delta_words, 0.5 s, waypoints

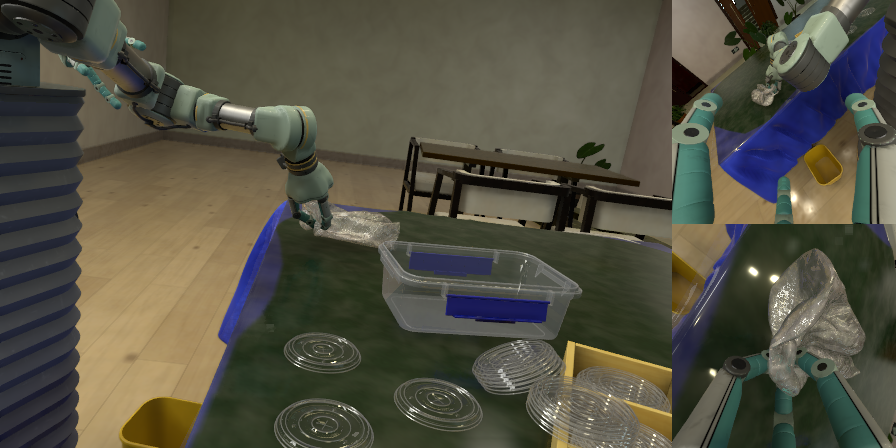R 1 270 1115, 30 81 50, 94 -35 1, 1, tips 0 -10 148, 7 3 149, -8 3 149. L -471 27 1210, 85 41 -33, -36 -1 -93, 142, tips 0 82 147, 71 -41 147, -71 -41 147. Camera 1084, 3 24 97, 99 -12 0

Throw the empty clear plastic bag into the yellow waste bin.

R left 54 up 84 away 34 tipaway 3 cw 1 tipleft 10 open 11t500518490i477487484m523488485 L right 0 tipaway 0
